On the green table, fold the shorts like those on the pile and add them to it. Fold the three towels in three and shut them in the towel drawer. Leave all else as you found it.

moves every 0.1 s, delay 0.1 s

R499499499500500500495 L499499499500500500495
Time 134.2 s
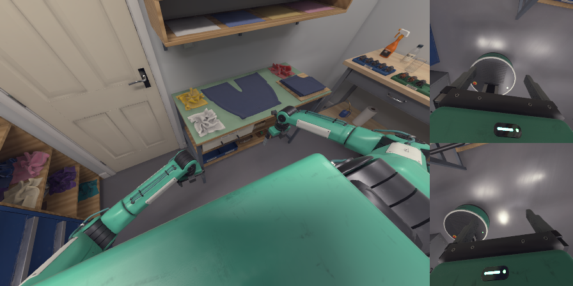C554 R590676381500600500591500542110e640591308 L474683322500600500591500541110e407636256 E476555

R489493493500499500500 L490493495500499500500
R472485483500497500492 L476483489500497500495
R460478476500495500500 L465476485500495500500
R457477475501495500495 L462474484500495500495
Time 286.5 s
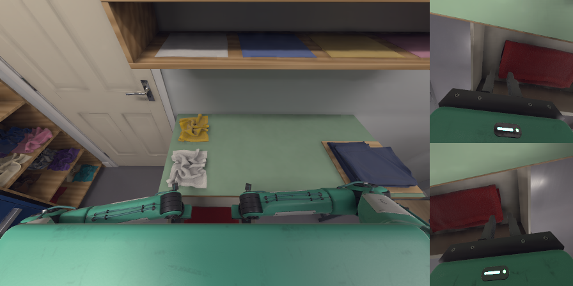C552 R534685287500600500600500500027e626618287 L466685287500600500600500500027e375624266 E500552

L501500499
hold
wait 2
R497479502500494500503e499492512 L498479502500505500503
R494459504500488500504e497485522 L495459505500510500504
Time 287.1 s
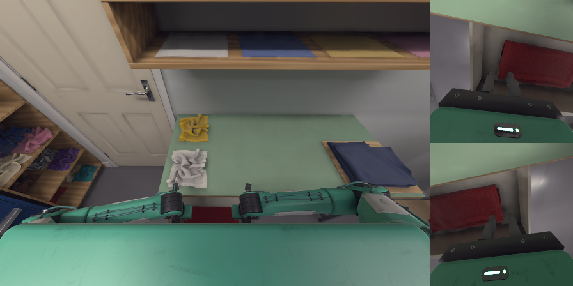C552 R534685287500600500600500501027e626618287 L466685287499600500600501499027e376625266 E500552

R492452507500485500500 L493453508500512500500
R491456509500484500500 L492457510500512500500
R491463511500485500500 L492464512500513500500
R490472512500485500500 L492472513500513500500
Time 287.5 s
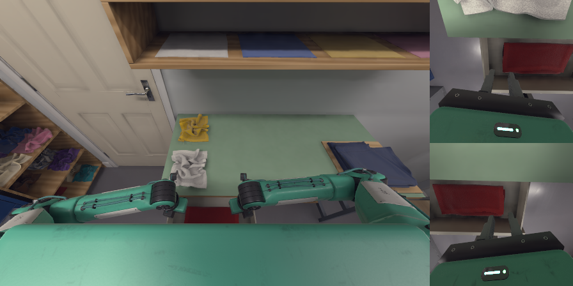C552 R531666291500600500597500523031e624612297 L463666291500600500598500481031e372618272 E500552

R488480515499484500500 L493479515499513500500
R486486518499484500503 L492486518499514500503
R483488523499484500500 L491489524499515500500
R480489527499484500500e481485525 L491490527499515500500
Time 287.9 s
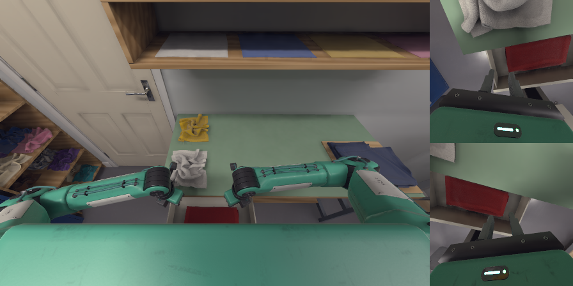C552 R525658298500600499589501545034e619607306 L459658298500600500592500461034e369612278 E500552

R478490530499484501500 L491490530499515499500
R477491533499484501500 L490491533499515499500
R477492535499484500500 L490491535499515500500
R476493537500483500500 L491492537499515500500
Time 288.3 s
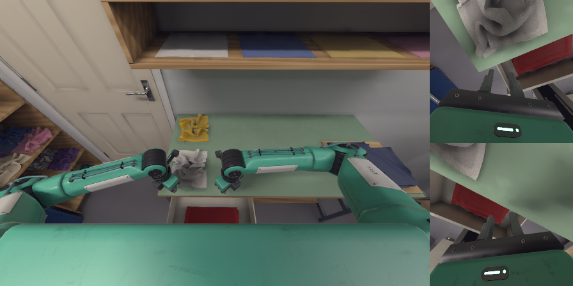C552 R516654311499600497576502565034e610601315 L455654312501600497581498442034e367604282 E500552

R476494538500484501500 L491493538500515499500
R476494539499484501500 L491494538500515499500e502487514
R478495538499484501500 L492495537500514500500e504489516
R479496538500484501500 L493496538499514500500
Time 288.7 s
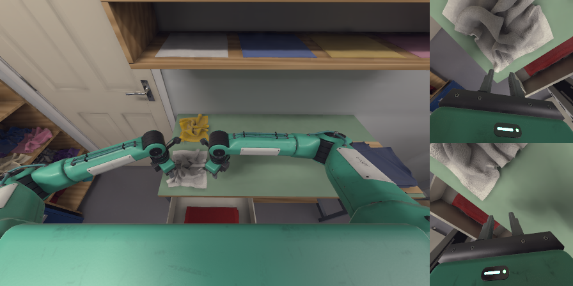C552 R505652328500600495558504581034e599596323 L451652328501600496566497425034e367599288 E500552

R482497537500484501500 L493497537499515500500
R484497535499484501500 L494498535500515499500
R486500533499484501500 L495501532499514499500
R487503532499485501500 L496503531499513499500
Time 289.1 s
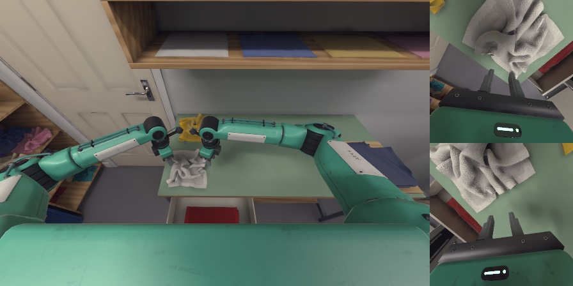C552 R497651344500600494537506593034e590592328 L448651344501600494548495413034e370596294 E500552

R488507531499485501500e478493507 L496507531499513499500
R489511531498485502500 L497510530498513499500
R491514531498486502500 L497514530498513499500
R492517530498486501500 L497517530499513498500
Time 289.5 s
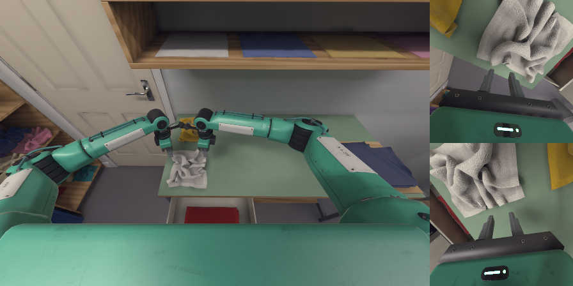C552 R492655357500600490515510598034e580589331 L446655358501600491530491405034e375596300 E500552

R492519529499486501500 L498519530499513498500
R493519527499486501500 L498518527498512499500
R497512517499491501500 L499511517499507500500
hold
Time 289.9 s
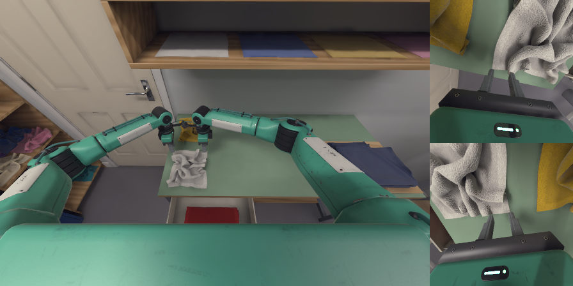C552 R488663369501599487495513599034e569591331 L445663370502599487513487402034e382597305 E500552

hold
hold
hold
hold
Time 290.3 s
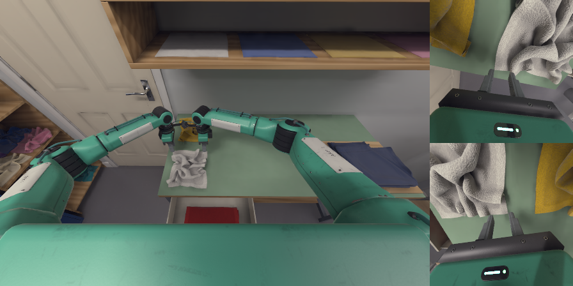C552 R488663370501599487494513599034e567591331 L445663370502599488512488402034e383597306 E500552

R501507499 L502507500
R501514499 L504515500500499500500
R501518498 L504518500
R501517499 L503517500501499500500
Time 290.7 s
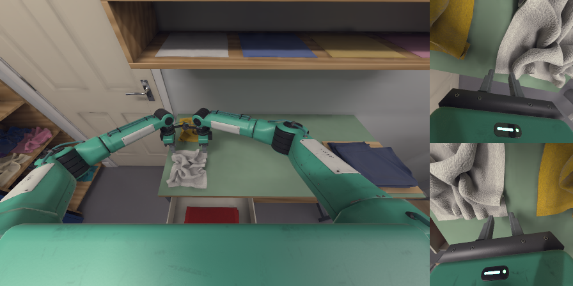C552 R488667370501599487494513599034e567593330 L445668371502599488513487402034e385599306 E500552

R501514498 L501514499
R502510499 L501510499
R502508499 L501508499
R501508499501500500494 L501507498500500500494
